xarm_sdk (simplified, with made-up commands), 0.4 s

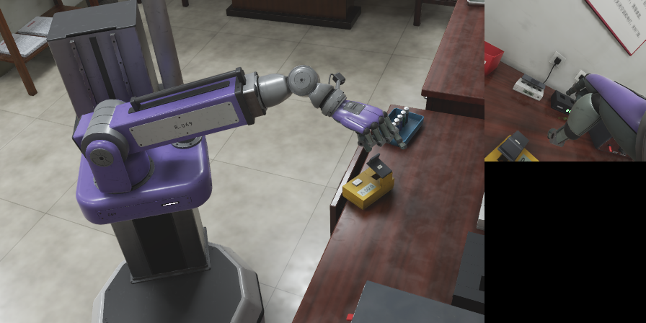R 248 625 180, 28 37 -89, 66 60 45, 50, tips 15 1 122, 15 94 121, 6 36 87, -9 32 78, -18 32 70. Camera 1146 284 990, -75 2 -66, 13 98 -12
arm.set_servo_cartesian([248.3, 625.3, 179.6, 153.0, -4.4, 134.7])
arm.set_gripper_position(453)
arm.move_thumb(15.1, 0.6, 122.4)
arm.move_index(15.3, 94.4, 121.2)
arm.move_middle(6.3, 36.0, 87.1)
arm.move_ring(-8.8, 31.6, 78.1)
arm.move_little(-18.1, 31.9, 70.3)

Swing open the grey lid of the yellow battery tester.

arm.set_servo_cartesian([180.1, 633.0, 127.6, 154.1, -0.3, 135.4])
arm.set_gripper_position(456)
arm.move_thumb(15.1, -0.3, 122.6)
arm.move_index(15.3, 94.6, 121.3)
arm.move_middle(5.5, 36.4, 86.5)
arm.move_ring(-8.9, 31.6, 77.4)
arm.move_little(-17.3, 32.0, 70.6)
